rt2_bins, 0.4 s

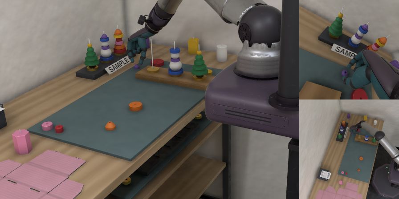R 683 -337 884, 1 18 -98, 100 -9 0, 13, tips 15 27 124, 15 67 125, 6 43 74, -10 40 66, -22 39 59. Base. Camera -330 1080 1504, 51 -75 -41, -84 -54 -7

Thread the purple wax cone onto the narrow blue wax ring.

0 129 128 116 128 128 128 234 128 130 128 128 125 128 129 128 128 127 128 128 128 128 128 128 128 128
